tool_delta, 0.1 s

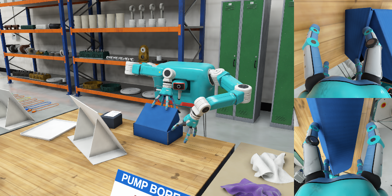R 97 490 1549, -17 95 -24, 97 20 11, 126, tips 0 -73 123, 73 0 123, 0 73 123, -72 0 124. L 197 586 1385, -41 85 34, -91 -37 -18, 125, tips 0 66 125, 73 0 123, 0 -73 123, -61 0 127. Base. Camera 1454, -1 26 96, 100 2 0

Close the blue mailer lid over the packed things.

R500500500500500500500t500501500i500500500m500501500r501500500 L487492503501501500501t500504499i500500500m500500500r492500497 B500500500
